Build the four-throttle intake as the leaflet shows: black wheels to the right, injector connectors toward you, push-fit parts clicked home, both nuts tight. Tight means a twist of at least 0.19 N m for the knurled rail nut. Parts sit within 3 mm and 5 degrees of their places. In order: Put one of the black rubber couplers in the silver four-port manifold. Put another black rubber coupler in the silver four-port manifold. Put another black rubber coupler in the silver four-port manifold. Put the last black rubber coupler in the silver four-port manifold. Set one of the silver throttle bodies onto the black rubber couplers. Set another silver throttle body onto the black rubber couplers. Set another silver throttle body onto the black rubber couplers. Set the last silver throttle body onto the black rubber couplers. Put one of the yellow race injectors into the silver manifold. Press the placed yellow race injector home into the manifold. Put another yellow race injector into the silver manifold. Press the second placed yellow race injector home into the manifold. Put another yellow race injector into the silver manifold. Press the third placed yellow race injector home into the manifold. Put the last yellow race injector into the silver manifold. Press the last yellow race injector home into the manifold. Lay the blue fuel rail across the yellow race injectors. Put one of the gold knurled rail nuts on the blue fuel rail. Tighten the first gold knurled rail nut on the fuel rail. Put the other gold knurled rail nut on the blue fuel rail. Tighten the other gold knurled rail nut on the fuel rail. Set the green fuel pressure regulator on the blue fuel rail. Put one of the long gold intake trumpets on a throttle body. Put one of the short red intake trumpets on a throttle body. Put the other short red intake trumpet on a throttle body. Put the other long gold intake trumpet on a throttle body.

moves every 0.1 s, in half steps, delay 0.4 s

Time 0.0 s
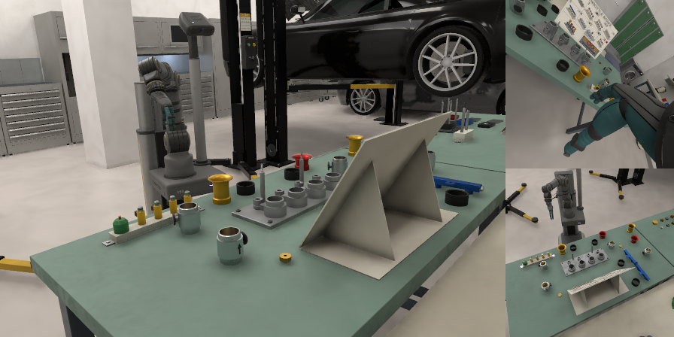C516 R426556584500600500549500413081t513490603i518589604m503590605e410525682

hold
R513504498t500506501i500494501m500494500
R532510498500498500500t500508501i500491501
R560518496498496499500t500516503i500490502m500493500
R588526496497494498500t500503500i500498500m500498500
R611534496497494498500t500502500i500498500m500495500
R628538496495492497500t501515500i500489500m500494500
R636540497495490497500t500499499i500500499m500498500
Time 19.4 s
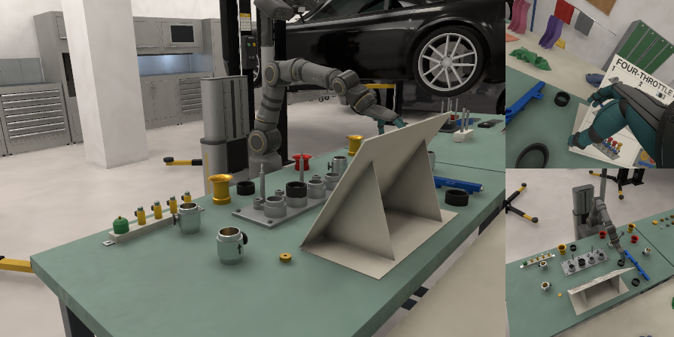C516 R602564530534594503548485414067t513500604i518579606m503579605e524519612

R590548437504524486500
R577560443503522488500
R564568450503520488500
R549580459502520489500
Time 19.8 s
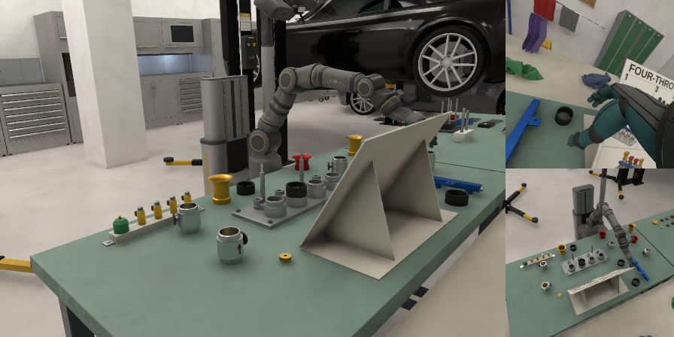C516 R620566523541591501534486407067t513500604i518579606m503579605e538526605

R537588468502518489500
R526588480501514491500
R514580488500512493500
R506556494
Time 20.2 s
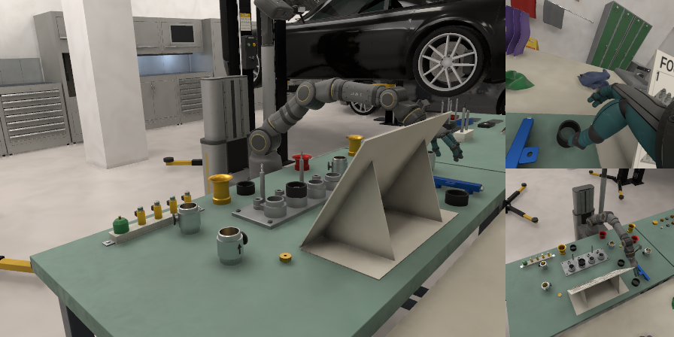C516 R633574514547589498521487403067t513500604i518579606m503579605e551539598

R501532498
hold
hold
hold
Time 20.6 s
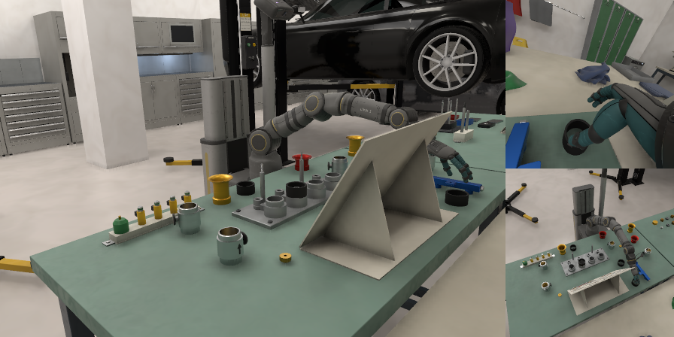C516 R638587510550586494512487402067t513500604i518579606m503579605e557548596

hold
hold
hold
R498498499
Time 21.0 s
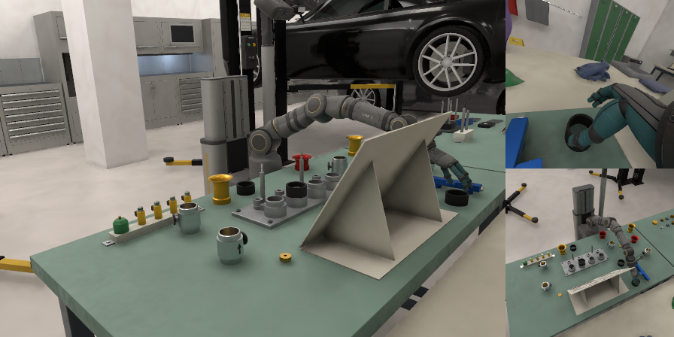C516 R639591510551586493510486401067t513500604i518579606m503579605e558549596

R497498498
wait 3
R497506501
R496516502
R498536503
R499548502t500503500i500498500m500497500
R500546500t500506500i500496500m500495500
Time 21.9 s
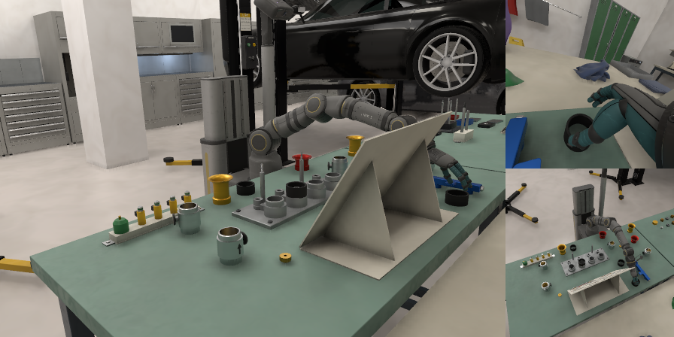C516 R638591509551586493510486401067t513500604i518579606m503579605e557548596

R500532500i500496500
Rt500505500i500496500m500495500
Rt500505500i500496500m500495500
Rt500505500i500496500m500495500
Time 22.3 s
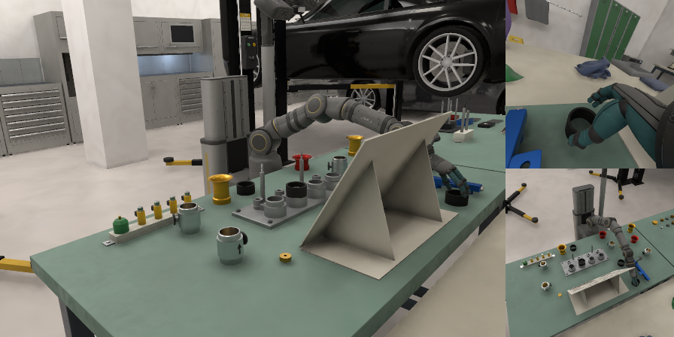C516 R638597510551586493510486401065t513501604i518578606m503578605e558549597

Rt499500500i500501500m500498500
R498500499t500504500i500498500m500499500
Rt500508500i500496500m500498500
Rt501512499i500493500m500497499
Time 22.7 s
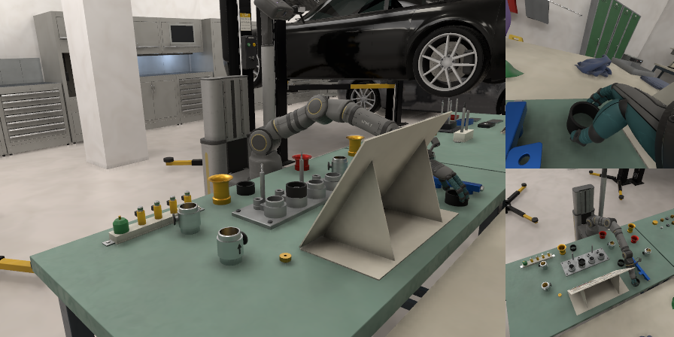C516 R638600510551586493510486401054t513507604i518574605m503572605e559550596

R498500499
Rt500511499i499492500m500495499
Rm500494500
Ri499492500
Rt500511500
R499496502
R495484504502498501500
R488468512504498500500
R471452529509494501500
R452444551515490502500
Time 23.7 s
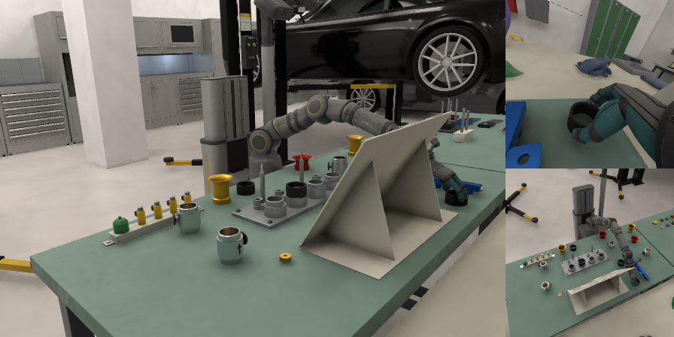C516 R638600510551586493510486401049t513510604i518571606m503570605e559550596

R434440573520484502500
R422440586523478504500
R416444588523476504500
R413448581522474506500
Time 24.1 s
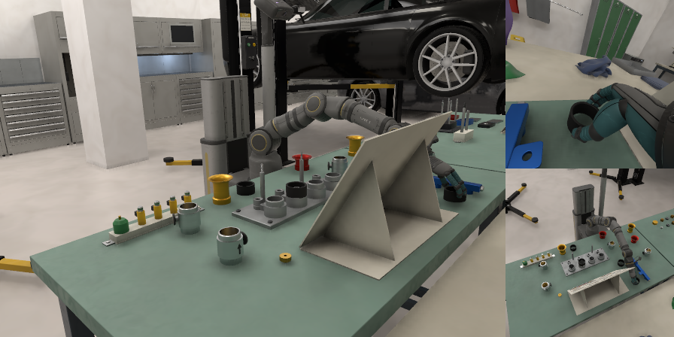C516 R637596512551586495511488401048t513510605i517571606m503570605e557546597

R409456567519474507500
R401462554518474506500
R393470537515474506500
R385476523513474505500
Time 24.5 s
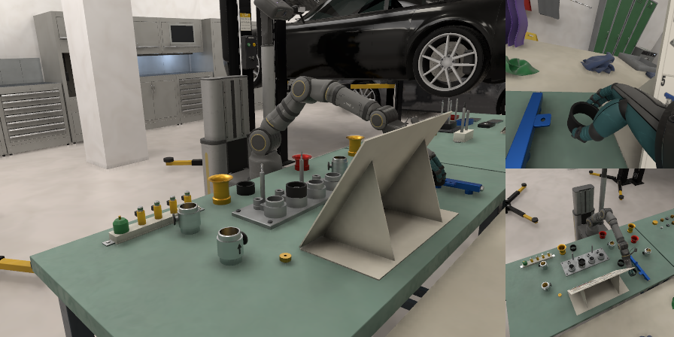C516 R626587524550586509520499402047t513511605i517571606m503570605e544531602

R377482509507472504500
R369488495503470502500
R361494484497468498500t499510498
R355496475493468496500
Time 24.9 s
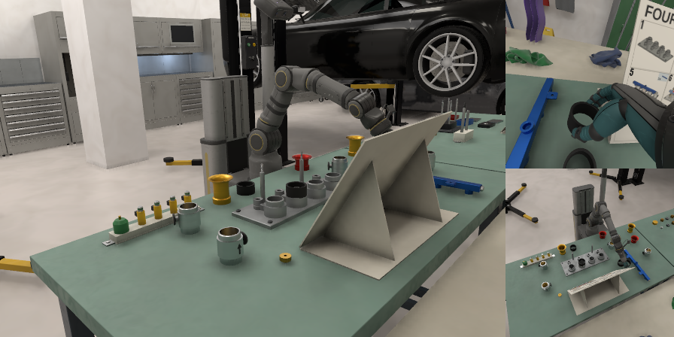C516 R611581534545586524533508406047t513511605i517571606m503570605e531522606

R351498473489470491500
R349498472484470488500
R349498472481472484500
R352500471481474484500
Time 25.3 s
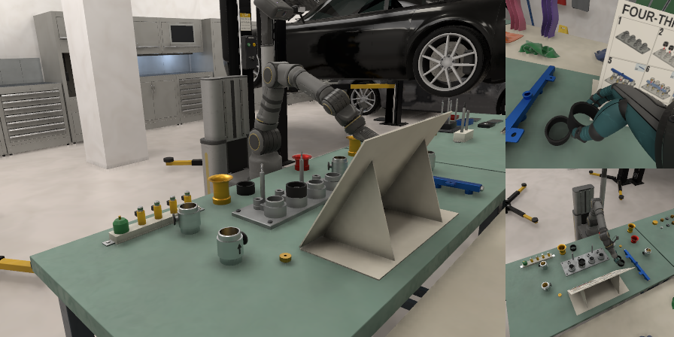C516 R591579535540586532547511412047t513511605i517571606m503570605e521519608

R362504475481476484500
R377510477485480486500
R403518483488484488500
R431526487492490493500t502510499
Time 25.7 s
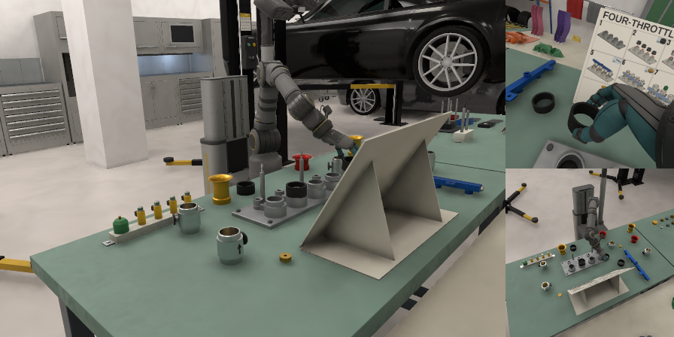C516 R567579531539586532561501421047t512511604i517571606m503570605e515518608

R461522491496494495500
R481514496
hold
hold
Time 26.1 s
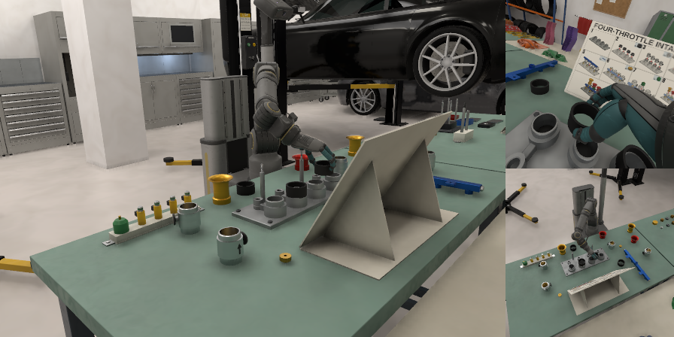C516 R547580527543586528569489429047t512511604i517571606m503570605e511519604

hold
hold
hold
hold
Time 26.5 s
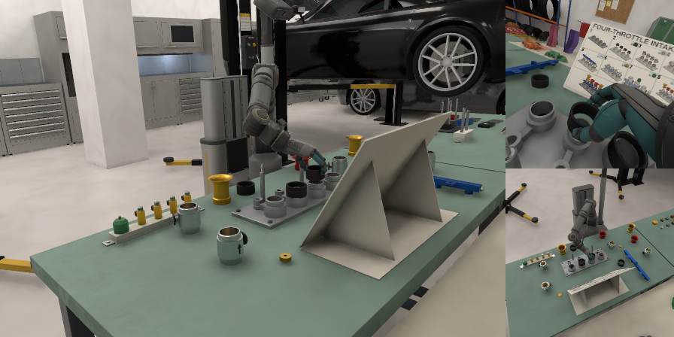C516 R543583526544585528571486431047t513511604i517571606m503570605e511520602

R503500499
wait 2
R503506499497500501500
R502512501496500502500
R502516501496500502500
R502516501t500508500i500496500m500497500
Rt500503500i500499500m500499500
Rt500499500i500501500m500501500
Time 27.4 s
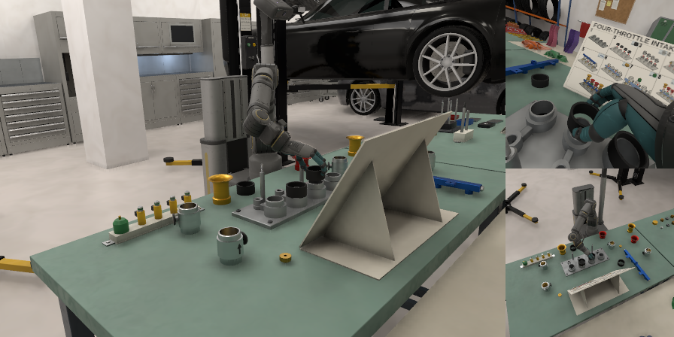C516 R543583526544586527571486431047t513511604i517571606m503570605e511520602

R501504498t500499500i500501500
Rt500499500i500502500m500502500
R500504500i500501500
R500504500
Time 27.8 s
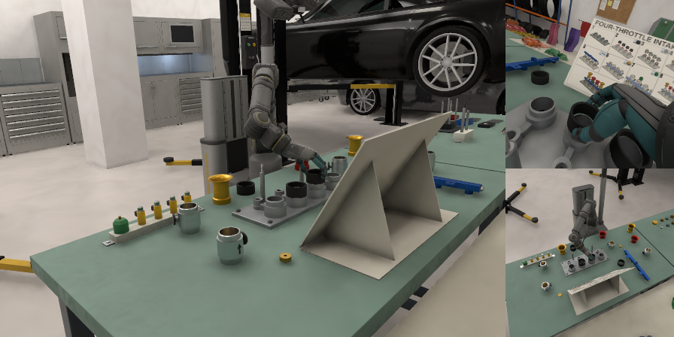C516 R543586526543586526571486431049t513510605i517571606m503570606e511520601

R500510500
R500514500
R500516500
R501516498t500497500i500503500m500503500
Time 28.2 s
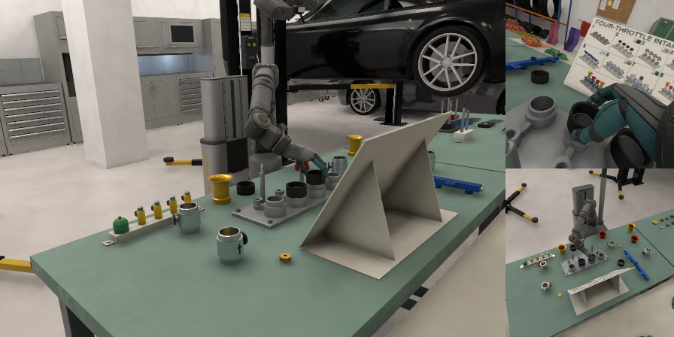C516 R543586526543586526571486431053t513508604i517573606m503572606e511520601

R501512498t500490500i500508500m500508500
Rt500490500
Rt500494500i500504500m500504500
Ri500499500
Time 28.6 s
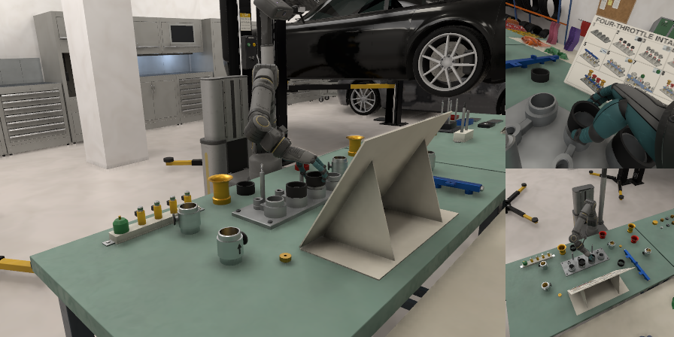C516 R543588526543586526571486431053t513508605i518573606m503573606e511521601

Rt500501500
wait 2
R500480500
R502462501
R506450501499500502500
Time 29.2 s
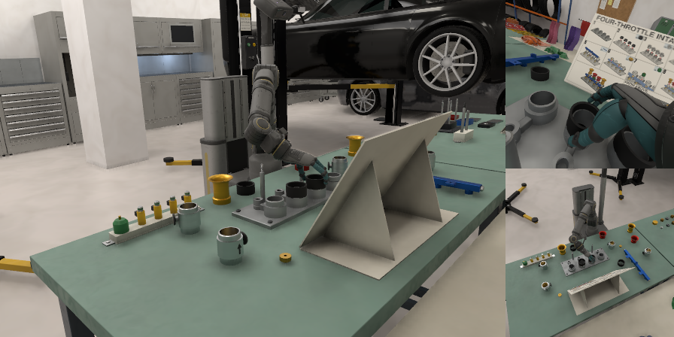C516 R543590526543586526571486431068t513499605i518579606m503580606e511521600

R516450505498500503500
R536462510496498507500
R559476518494496510500
R587494526491494516500
R610506534486494520500
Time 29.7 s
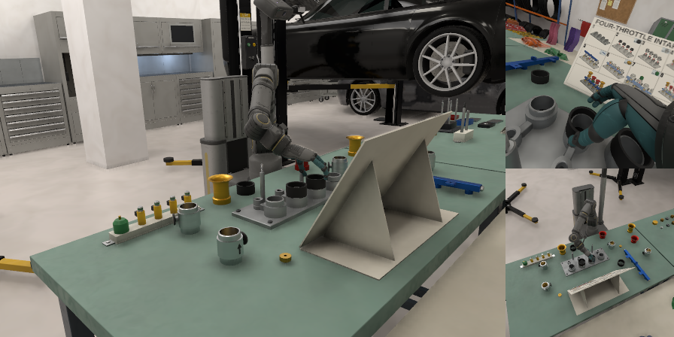C516 R543585526543587526571486431067t513500605i518579606m503580606e511520602

R626512539483492525500
R634514541479492527500
R635514542478490529500
R636514540477490531500
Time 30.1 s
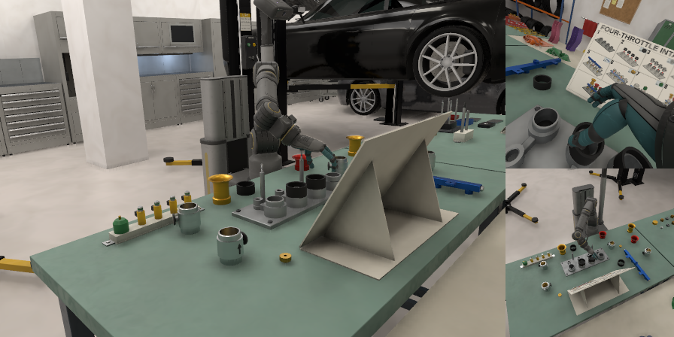C516 R551581529538589524573488433067t513500605i518579606m503580606e512518607

R638514541476490530500
R636516540477492528500
R627518540480492523500
R613522536483494518500
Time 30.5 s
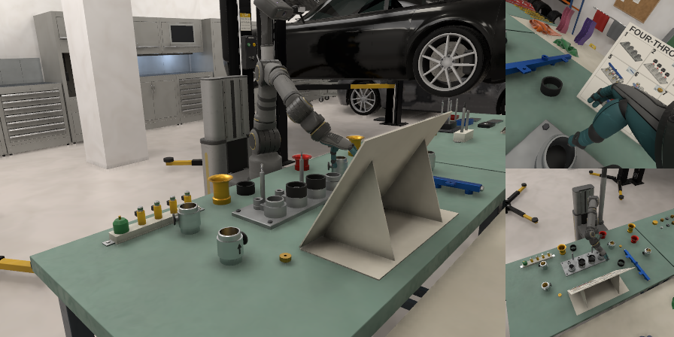C516 R570583534523596517577493437067t513500605i518579606m503580606e515517611

R588528528486494512500
R562532520489496510500
R535526511
R519516504
